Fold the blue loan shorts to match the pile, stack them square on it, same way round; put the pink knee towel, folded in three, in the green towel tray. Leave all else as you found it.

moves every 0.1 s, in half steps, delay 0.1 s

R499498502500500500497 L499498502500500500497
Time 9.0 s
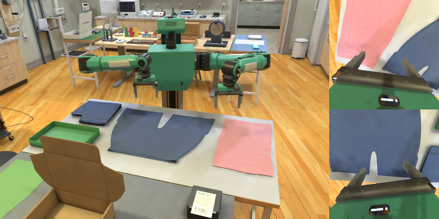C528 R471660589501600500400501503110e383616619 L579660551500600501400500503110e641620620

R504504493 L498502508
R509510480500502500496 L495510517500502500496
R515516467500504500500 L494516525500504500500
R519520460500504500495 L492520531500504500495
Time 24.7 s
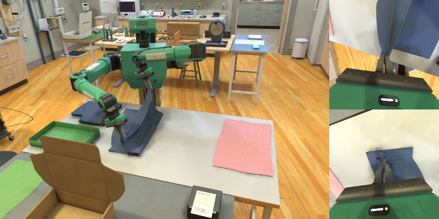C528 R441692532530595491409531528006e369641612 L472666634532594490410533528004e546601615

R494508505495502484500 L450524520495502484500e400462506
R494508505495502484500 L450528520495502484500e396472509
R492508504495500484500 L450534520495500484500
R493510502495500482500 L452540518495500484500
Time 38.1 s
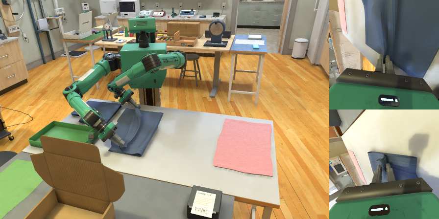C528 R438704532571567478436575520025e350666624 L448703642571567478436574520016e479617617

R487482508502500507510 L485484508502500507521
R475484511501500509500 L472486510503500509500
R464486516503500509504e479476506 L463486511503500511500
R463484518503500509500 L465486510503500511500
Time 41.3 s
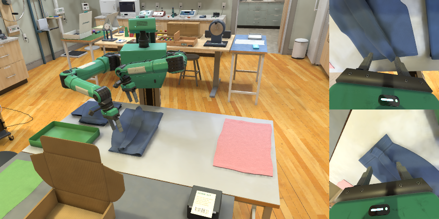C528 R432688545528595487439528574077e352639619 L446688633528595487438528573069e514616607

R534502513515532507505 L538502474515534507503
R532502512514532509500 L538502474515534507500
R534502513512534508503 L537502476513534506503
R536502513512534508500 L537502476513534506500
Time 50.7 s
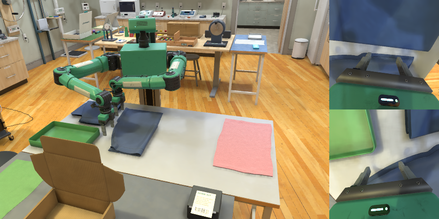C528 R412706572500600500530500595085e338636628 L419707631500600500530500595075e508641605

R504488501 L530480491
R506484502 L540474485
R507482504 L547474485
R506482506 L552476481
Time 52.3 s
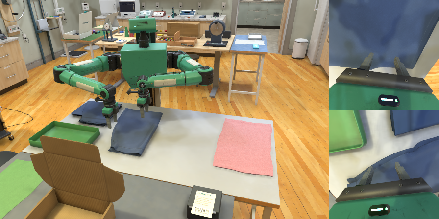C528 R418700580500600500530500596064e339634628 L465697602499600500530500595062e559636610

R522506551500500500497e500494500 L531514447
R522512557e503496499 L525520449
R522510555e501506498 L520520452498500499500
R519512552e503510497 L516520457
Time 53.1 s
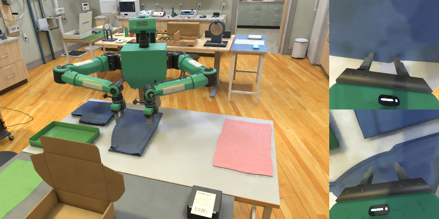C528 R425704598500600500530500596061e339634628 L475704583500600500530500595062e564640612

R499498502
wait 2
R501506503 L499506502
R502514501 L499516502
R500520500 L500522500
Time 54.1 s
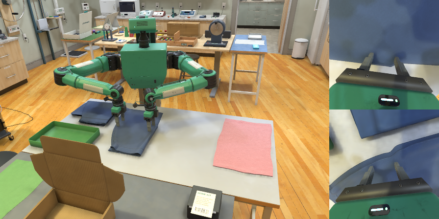C528 R425709598500600500530500596061e339637627 L475709582500600500530500595062e563643612

L499502502
L499498502500500500500
hold
hold
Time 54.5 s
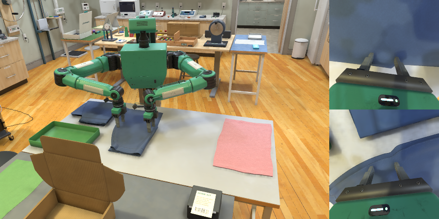C528 R426710598500600500530500596061e339638627 L475711582501600500530500595062e563644612

R499498502500502500500
R499500502 L501502503
R501504503 L501504503
R502506501 L499506502
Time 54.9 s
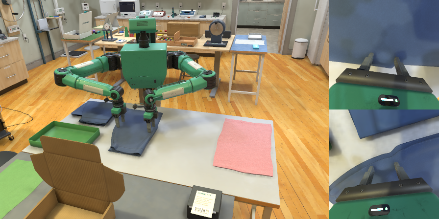C528 R425710598500600500530500595061e339638627 L475711582500600500530500595062e563644612

R502506501 L499506502
R499504502 L501506503
R499506502
hold
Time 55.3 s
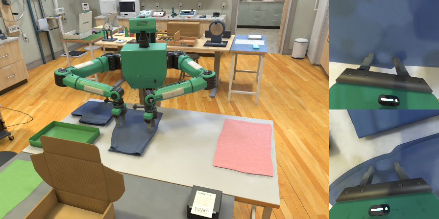C528 R426712598500600500530500595061e339639627 L475711582500600500530500595062e563644612

hold
hold
R499506502500500500495 L499506502500500500495
hold
hold
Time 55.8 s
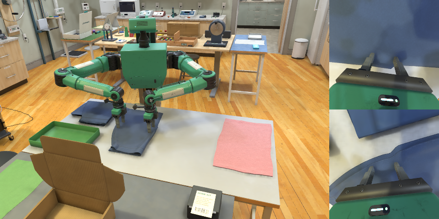C528 R426712598500600500530500595057e339639627 L475711582500600500530500595057e562644612

hold
R499504502500500500495 L501506503500500500494
hold
R499506502499500502495 L501504503500500500495
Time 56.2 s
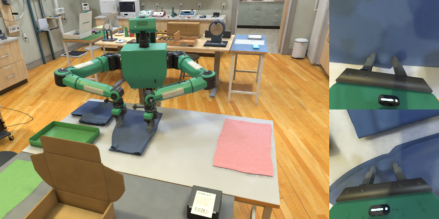C528 R426712598501600500530500595052e339639627 L475711582500600500530500595052e562644612

hold
R499504502500500500494 L502506501500500500495
hold
R499506502500500500495 L500506500500500500495
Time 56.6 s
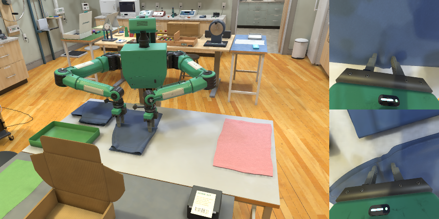C528 R426712598501600500530500595042e339639627 L475711582500600500530500595042e562644612

hold
R499506502502500501495 L501506503500500500494
hold
R499504502499500502494 L501506503500500500495
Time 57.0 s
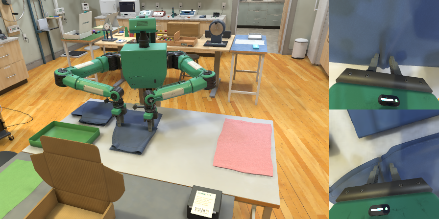C528 R426712598501600500530499595033e339639627 L475711582500600500530500595032e562644612

hold
R499506502500500500495 L502506501500500500495
hold
R499506502500500500494 L501506503500500500494
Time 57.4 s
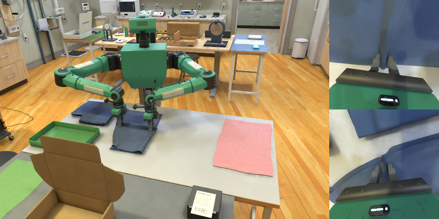C528 R426712598500600500530500595023e339639627 L475711582500600500530500595023e562644612

hold
R499506502502500501491 L502506501500500500491
R499506502502500501491 L502506501500500500491
R499506504500500500495 L502506501500500500493
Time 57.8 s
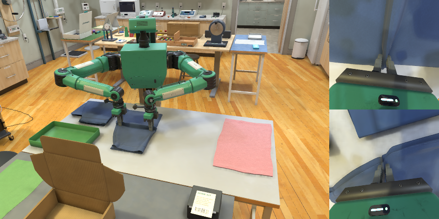C528 R426712597500600500530500595010e339639627 L475711582500600500530500595014e563644612

R499506504500500500495 L501506503500500500493
L501506503500500500494
L500506500500500500494
hold
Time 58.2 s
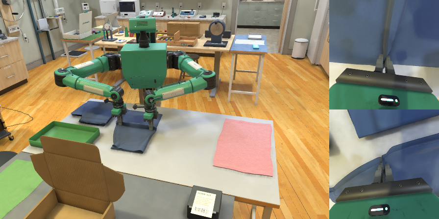C528 R426712598501600500530500595008e339639627 L474711582500600500530500595007e563644612

hold
L502506501
hold
hold
hold
L502504501
hold
L502506501
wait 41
R499494502499500502500 L502492501498500499500
R499480502 L502478501
R501464503497500503500 L500464500496498501500
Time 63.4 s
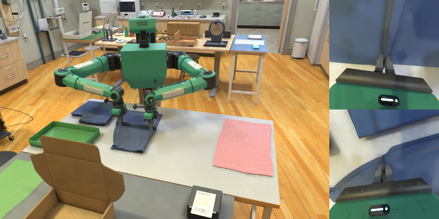C528 R426711597500600500530500595008e339639627 L475711582500600500530500595007e563644612

R501452504495500503500 L499452502495498503500
R501446504495500503500 L501446503495500503500
R499446502 L501446503496500501500
R500448500497500501500 L502448501496500501500e503468503
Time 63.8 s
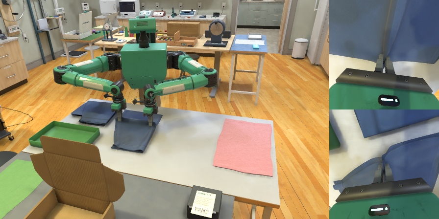C528 R426702598499600497530504595008e339634628 L474702582499600497530503595007e564640612

R500452500495500503500e502470501 L502450501496500501500e501470504
R499458502 L499456502
R501464503497500501500 L499466502497500501500
R499482502 L499482502
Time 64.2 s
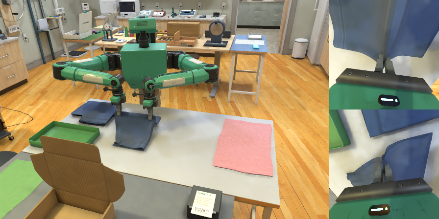C528 R426691597498600494530506595008e339628629 L474691582498600494530506595007e565634613

hold
hold
hold
hold
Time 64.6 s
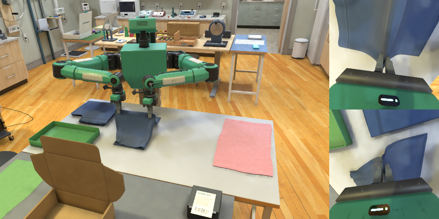C528 R426689597498600494530507595008e339627629 L474689582498600493530507595007e565633613

R501486504497498501500 L501486503498500499500
R501472503 L502472501496500501500
R499462502495500503500 L501462503496500501500
R499458502 L501460503496500501500
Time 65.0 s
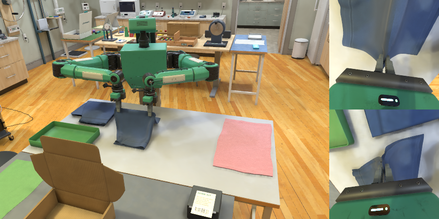C528 R426686597497600492529508595008e339625629 L474685582498600492530509595007e566632613

R501454503496500501500 L502454501496500501500
R499452502493500502500 L502450501495500503500
R499448502493500502500 L501448503493500502500
R499446502495500503500 L501446503493500502500e500468506
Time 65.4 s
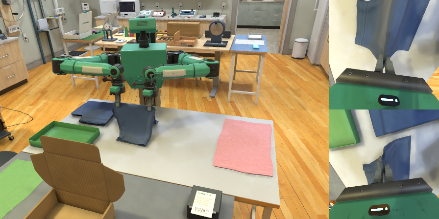C528 R426676598496599488529513595008e339621630 L474676582496599488529512595007e566628614

R499442502493500502500e504466508 L499442502493500502500
R499440502492500504500 L500438500493500502500
R497432501491500503500 L497432501491500501500
R494426500488500505500 L496428501489500503500
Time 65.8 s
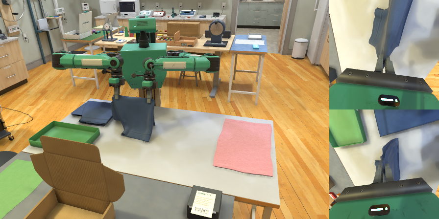C528 R426663598494598483529518594008e339613632 L474663582495598483529518594007e567620616

R486422504486500506500 L489422503486500504500
R484422505486500504500 L482420505486500506500
R477430505486500504500 L477428505484500505500
R473444506484500505500e485474527 L473444506484500503500
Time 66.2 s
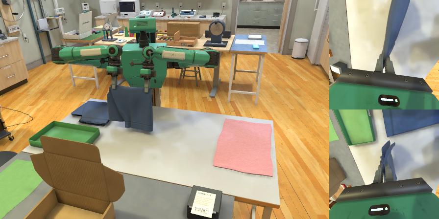C528 R423646598492596473528528592008e339606636 L471646582491596473528528592007e566613617

R466462508486500506500e478482531 L466464508487500502500
R458476512488500505500 L459476510489500503500e470478495
R446484512491500503500 L446482512491500503500e459478491
R433486514491500503500 L433484514491500503500e447480487
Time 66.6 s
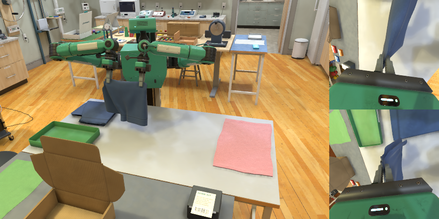C528 R414639600489592464527538588008e333602643 L463639584489593464528537589007e560607617

R424488516491500503500 L423488518489500503500
R419488518491500503500 L419490518489500503500
R417490518491500503500 L417490518490500505500
R417490518490502505500 L417490518490500505500
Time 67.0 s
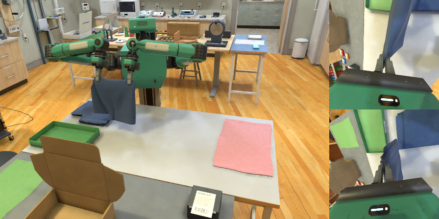C528 R397637603487589457526545586008e321607655 L446637587487590458527544586007e547603614

R423492518490502505500 L423494518491500503500e428484496
R429494517491500503500 L428496517491500503500e433484500
R434496517492500504500 L434496517491502503500e435490500
R436496515495500503500 L436496515493502502500e437492501
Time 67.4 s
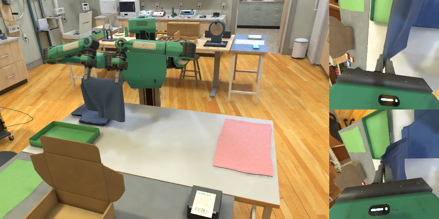C528 R380636606485586451525551582008e310615670 L428636591485586452526550582007e531599613

R438496516495500503500 L438496516493500502500
R438496516493500502500 L438496516492500504500
R441498515493500502500 L441498515493500502500
R445498514495500503500 L445498516495500503500
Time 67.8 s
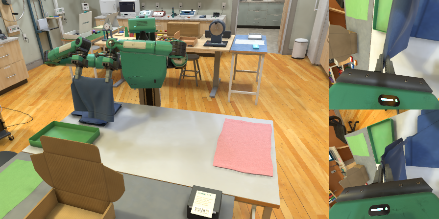C528 R365636609484583447524555580008e303624684 L414636594484584448525555580007e517598614

R447498515495502503500 L447498515495500503500
R450496513495502503500 L450498513493500502500
R454496513495500503500 L454498513493500502500
R456498513495500503500 L456498513495500503500e456496513
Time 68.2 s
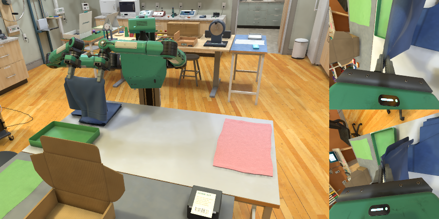C528 R353636612482581445524558578008e300631695 L402637596483581444525558578007e505597616

R460498513495500503500 L460500513495500503500e458496514
R463498511495500503500 L463500511e461500511
R468498509496500501500 L468498509496502501500
R474500509 L474498509
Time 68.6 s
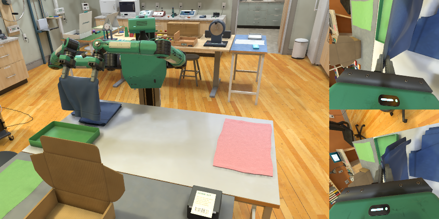C528 R344636614481579442523561576008e299636704 L392637598483580442524560576007e496596619

R486498506497500501500 L486498506497500501500
hold
hold
hold
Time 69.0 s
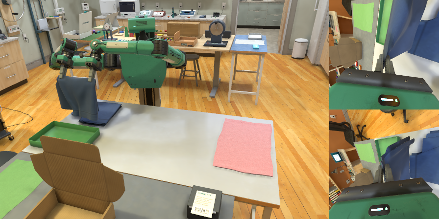C528 R341637614481578441523562575008e299639708 L389637599482579441524561575007e492597620

hold
hold
L503498505
R503496503
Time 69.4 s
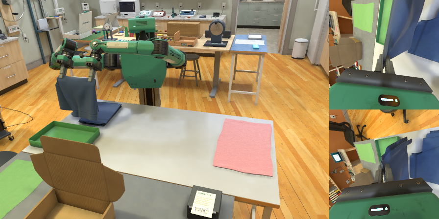C528 R341637614481579441523562575008e299639708 L389637599482579441524561575007e492597620

L505496504
hold
R503498503
hold
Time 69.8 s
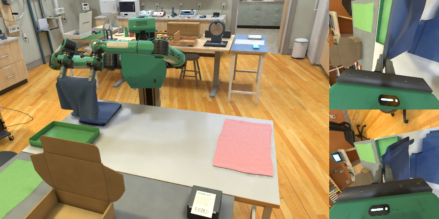C528 R341637614481579441523562575008e299639708 L390637599482579441524561575007e493597620

hold
hold
hold
hold
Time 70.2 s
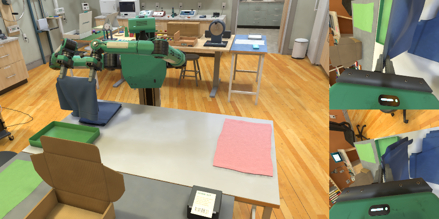C528 R341637614481579441523562575008e299639708 L390637599482579441524561575007e493597620

hold
hold
hold
hold
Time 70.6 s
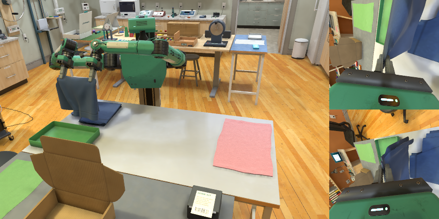C528 R341637614481579441523562575008e299639708 L390637599482579441524561575007e493597620

hold
hold
hold
hold
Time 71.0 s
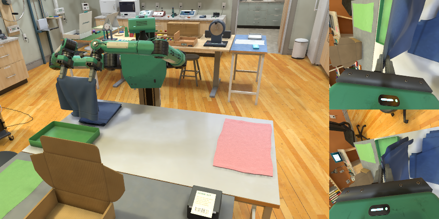C528 R341637614481579441523562575008e299639708 L390637599482579441524561575007e493597620

hold
hold
hold
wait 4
R504496499 L504498501
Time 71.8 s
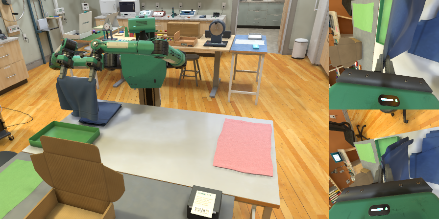C528 R341637614481579441523562575008e299639708 L390637599482579441524561575007e493597620

R505496497 L505498497 B498500499
R506496495 L506496494 B497499498
R506496494 L506496494 B496499498
R505496491500498500500 L506496494 B496499498
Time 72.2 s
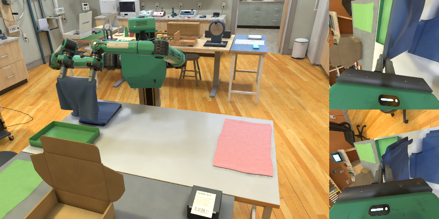C528 R341636615481579441523562575008e299638708 L390637599482579441524561575007e493597620

R508498488 L510498488497498501500 B495499497
R511496485 L512496487 B494499497
R512496483498498499500 L512496487500498500500 B493499496
R512496483 L513496485 B493498496
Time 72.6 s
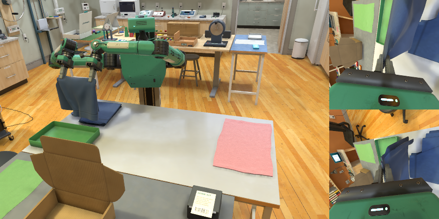C528 R341637614481579441523561575008e298636709 L390637599482579441524562575007e493597621

R510496480 L512498483500498500500 B492498495
R512496476499498502500 L513498479 B491498495
R514496475 L515498478498498499500 B491498495
R517496474500498500500 L518496476 B490498495
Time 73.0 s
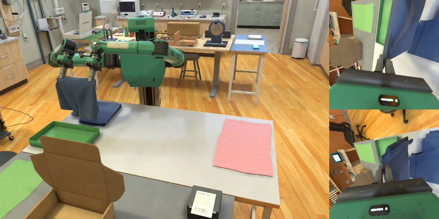C528 R341637615481579441523562575008e298634710 L389637599482579441524561575007e493598623

R516496469498498499500 L519498474500496500500 B489498494
R516496469497496501500 L519498473 B488497493
R517496467e505480472 L519496473e512502495 B488497493
R517498466500498500500 L518496470497498501500e514500496 B487497493
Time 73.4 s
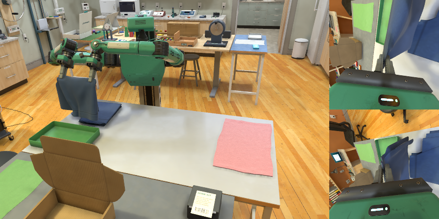C528 R341637615481579441523562575008e297632712 L389637599482579442524561575007e493599626

R520496464500498500500 L520496469497496501500 B487497493
R520496464500496500500 L523496467500496500500 B486497492
R520496462498496499500 L522496465500496500500 B486497492
R521496460 L524498465 B485497492
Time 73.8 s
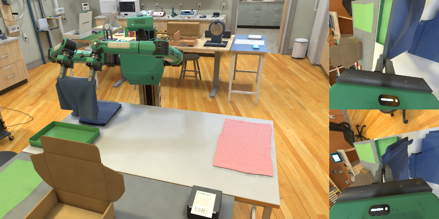C528 R340637615481579441523561575008e297627714 L389637599482579441524561575007e493599630

R522496459497496501500 L524498465498498499500 B485497492
R522496457 L524498464498496499500 B485497491
R520496458500496500500 L522496463499496502500 B484497491
R520498456500496500500 L523496461499496502500 B484497491
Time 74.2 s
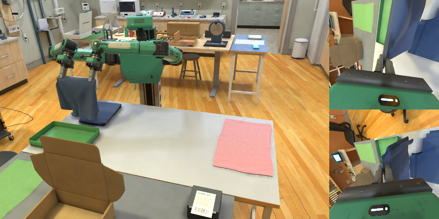C528 R341637615481578441523562575008e298624716 L389637599482579441524562575007e493601634

R522496457 L525496462 B484496491
R523496455497496501500e515482459 L527496462498496499500e511502497 B484496491
R523498455 L525498460e509502497 B483496491
R523494455500496500500 L525496462500496500500 B483497490
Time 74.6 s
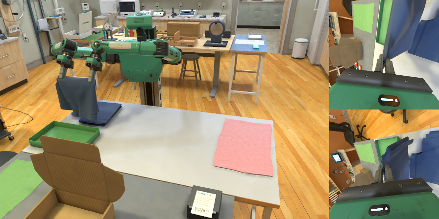C528 R340637614481579441523562575008e299621719 L389637599482579441524562575007e493602639

R523496455500496500500 L525496460 B483497490
R523496453 L525496460500496500500 B483497491
R523498453498496499500 L526498458498496499500 B483496491
R523496455 L525498460497496501500 B483496491
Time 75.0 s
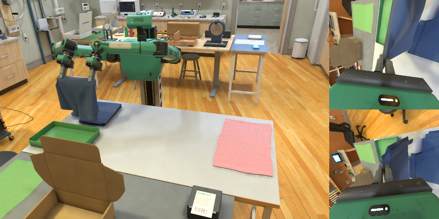C528 R340637615481579441524562575008e301618722 L389637599482579442524561575007e492604644

R520496456499496502500 L525496462 B483496491
R523496455499496502500 L525496460500496500500 B484496490
R525496455 L525496460498496499500 B484497490
R520496456498496499500 L523498461498496499500 B484497491
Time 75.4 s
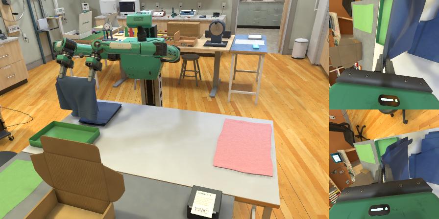C528 R340637615481579442524562575008e304617725 L388637600481579442524561575007e490606649

R522496457 L524496464e505504497 B484497492
R522496459497496501500 L524496465499496502500e503504497 B484497492
R522496459 L524496464e501506496 B485497491
R521496460500498500500e527488460 L524498464498496499500 B485496491
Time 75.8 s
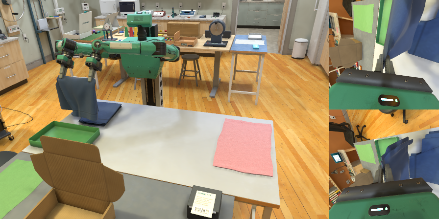C528 R340637615481578441524562575008e308616727 L388637600481579441524562575007e489606655

R519496460500496500500 L522498465 B486496492
R518496462 L520496469500498500500 B486497493
R520496464 L520496469500496500500 B487498493
R520496464497498501500 L522496469 B487497493
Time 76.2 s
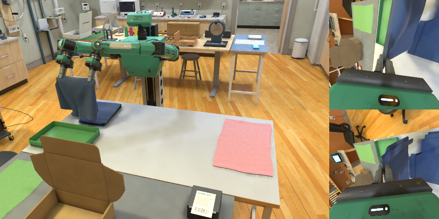C528 R339637615481579442524561575008e311614730 L388637600481579442525561575007e487607660

R517494466497496501500 L520496471497498501500 B488497493
R514496469500496500500 L517496474497498501500 B488497493
R515496471 L516498476500498500500 B489498493
R517498474 L518496476500498500500 B489498494
